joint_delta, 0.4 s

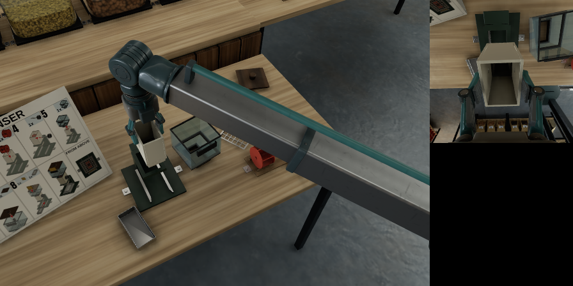R joints -35 99 273 250 0 -99 35, 850 550 1028, 0 0 -100, -1 -100 0, 55. Torso joints 613. Base. Camera 263 692 1750, 53 -30 -79, -49 -87 1

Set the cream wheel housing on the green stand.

R503486508508500516502491 B500500500
